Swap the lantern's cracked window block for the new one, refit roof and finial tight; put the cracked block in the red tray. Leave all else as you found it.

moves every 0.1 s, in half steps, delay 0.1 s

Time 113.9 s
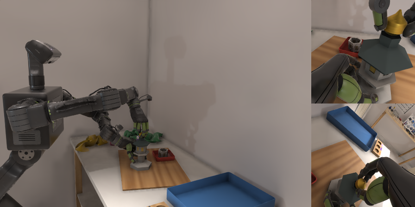C510 R487595549500600500544500410018t515531624i524564625m506563625r490542556l478542551e455543497 L484631553547573451427501431044t523494625i518413626m506456572r490459564l478461558e415592630

R498498498500536502500t500499500i500501500m500501500e481486532
R500500498500518502500t499497500i500502500m500503500r500499500
R500500498500506500500t499496500i500504500m500505500 L496520499
Rt500494500i500505500m500505500r500498503l500499503
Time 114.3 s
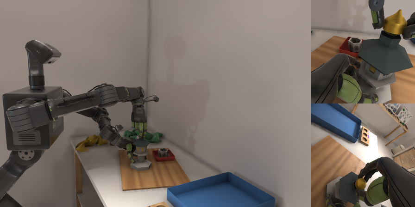C510 R487595549500600500520500402023t514528624i524566625m506566625r490541556l478542551e450541505 L484631553547573451427501431044t523494625i518413626m506456572r490459564l478461558e415592630

Rt501496500m500503500r500499506
R500498498500498500500i500501500r500500505l501498506
R500498498502478500500r500500503e509498481
R500498498502450498500r500500502l500500503e518494458
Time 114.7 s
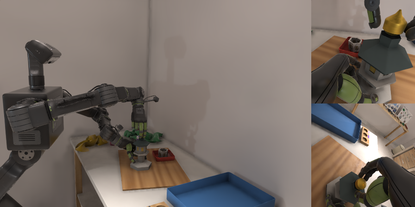C510 R487595549500600500523500403031t515524624i524570625m506570625r490540561l478540556e450541505 L484631553547573451427501431044t523494625i518413626m506456572r490459564l478461558e415592630

R501498496502422498500r500500502l500500502e526496433
R499498496502402498500r500500502l500500502
R499498496504392499500r500500502e525490405
R498498498504390499500r500500502
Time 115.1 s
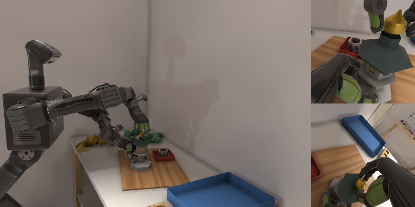C510 R487595549500600500575500434031t515524624i524570625m506570625r490540564l478539559e455539492 L484631553547573451427501431044t523494625i518413626m506456572r490459564l478461558e415592630

R498500498502388498500e518512397
R498498498503388496500
R500498498504390499500
R500500498504390499500t500503500i500496500m500497500
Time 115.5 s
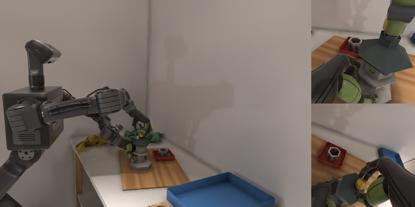C510 R487595549500600499599500512031t515524624i524570625m506570625r490540566l478540559e459540471 L484631553547573451427501431044t523494625i518413626m506456572r490459564l478461558e415592630

R500500498504396499500t500504500i500495500m500495500
R500498498504404499500i499495500
R502498498504426499500t500503500i499495500m501500500
R502500498504450501500t500503501i500499500m500501500
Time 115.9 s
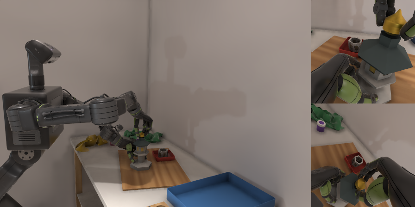C510 R487595549500600499565500576024t515527624i524566626m506566626r490540566l478540559e459545455 L484631553547573451427501431044t523494625i518413626m506456572r490459564l478461558e415592630

hold
R498500500500506500500t500502499i500496499m500498499
R498498500500536502500t501510497i499492498m500494498r500500498l501500499
R498500500498560502500t501512496i498490498m500493498r500500497l501500497
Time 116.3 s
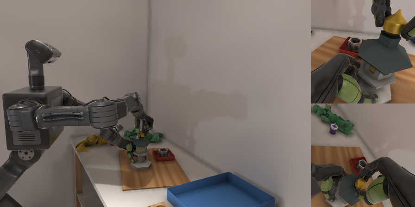C510 R487596549500600500558500582022t515529624i524565626m506566625r490540565l478540559e459548453 L484631553547573451427501431044t523494625i518413626m506456572r490459564l478461558e415592630

R498500500498584502500t502515495i498490497m500492497e504480539
R498500500496602501500t503518494i498489496m500492497r500500497l500500498
R500500500495610503500t503520493i498487496m499490496r500500497l500500498
R500500500497610504500t504523492i498486496m499489496l500500498
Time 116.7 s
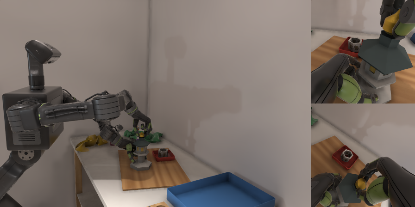C510 R487595549500600500596500529019t514530624i524564625m507565625r491540562l479540556e459543461 L484631553547573451427501431044t523494625i518413626m506456572r490459564l478461558e415592630

R500500500498612502500t504526490i497485495m499488495r500500497l501501498
R500500500496612501500t505528489l500501498
R500500500495612503500t504526490m500490496r499501497l500501498
R500498498495610503500t504525490i498487495l500500498
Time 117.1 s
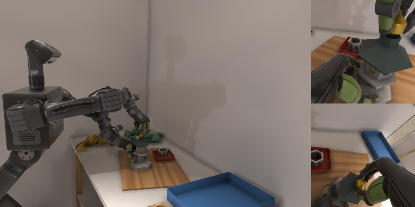C510 R487595549500600501586500449018t514530624i524563625m506563624r491540559l479541553e458541482 L484631553547573451427501431044t523494625i518413626m506456572r490459564l478461558e415592630

R498498498496600501500t504523492i498488496m500491497l500501498e475510585
R498500498498586502500t504519494i498490497m500493497r500501499e471490572
R498498498500562502500t501508498i499495499m500497499l500501500e473480555
R498498500500536500500t500499500i499500500m500501500r500500501l500499501
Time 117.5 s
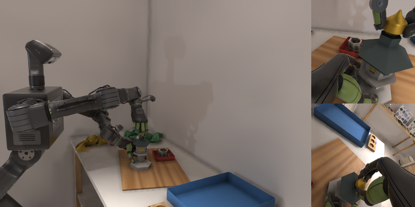C510 R487595549500600500532500405019t515530624i524563625m506564625r490541557l478542551e453542501 L484631553547573451427501431044t523494625i518413626m506456572r490459564l478461558e415592630

R498500498500494500500t499497500i500502500m500502500r500499501l500499501
R498500498500456500500t500495500i500504500m500504500e513494466
R501500496502422498500t500495500i500505500m500505500r500500502l501499502e526496435
R501498496504402499500m500503500r500500506l501499504
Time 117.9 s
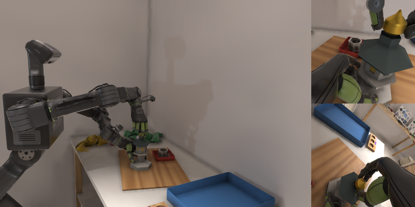C510 R487595549500600500545500410026t514526624i524567626m506567625r490540558l478541552e452540501 L484631553547573451427501431044t523494625i518413626m506456572r490459564l478461558e415592630

R498498498504392499500l500499503e525492405
R498498498502388498500r500499503
R500498498502388498500t501500500r500500502l500500502e518514397
R500496498505388497500r500500502
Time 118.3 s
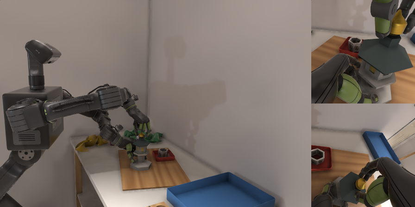C510 R487595549500600500596500471031t514523624i524570626m506569625r490540563l478539556e458539482 L484631553547573451427501431044t523494625i518413626m506456572r490459564l478461558e415592630

R501498496504390499500r500500502
R499498496504390499500t500503500i500495499m500497500r500500502l501500502
R500498498504396499500t500504500i500493499m500496500
R502500498504404499500i500494500m500496501
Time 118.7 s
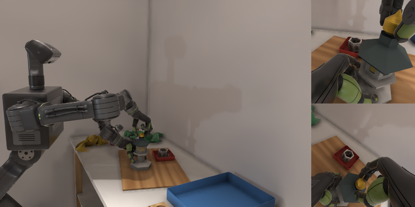C510 R487595549500600499586501551028t515525624i524568625m506568625r490540566l479539558e459543461 L484631553547573451427501431044t523494625i518413626m506456572r490459564l478461558e415592630

R502498498504426499500t500503500i500501500m500501500
R502498498504450499500t500503500i500502500m500501500
hold
R500500500502506502500i500497500m500498500
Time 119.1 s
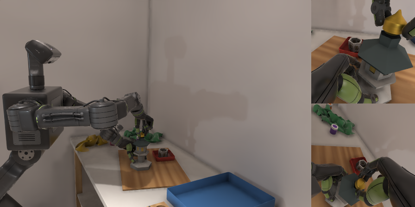C510 R487596549500600500552500585024t515528624i524568625m506568625r490540566l479539559e459548453 L484631553547573451428501431045t523494625i517413626m506456572r490459564l478461558e415592630

R500500500500536502500t501513496i499491498m500492497r500500498l500500499
R498500502498560502500t502524491i498486496m499488495r500500497l500500497
R498500502495582503500t503524491m499489495r500500497 Lt492498500
R498500500495602503500t504524491i498488496m499488496r500500497l501500498e506478566 Li498502500
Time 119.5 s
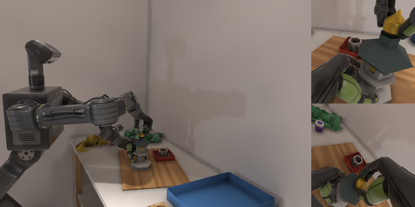C510 R487596549499600500577501564019t514531623i524565625m506565624r490540564l479540557e459546455 L484631553547573451427501431045t523494625i517413626m506456572r490459564l478461558e415592630

R500500500496610501500t504526489i498486495m500487495r500500497l501501498 Lm500500499
R500500500496612501500r500500497l500501498
R500500500496612501500m500488495r500500497l500500498
R500500500496612501500i498487496r500500497l500500498 Lt492499500i497501500
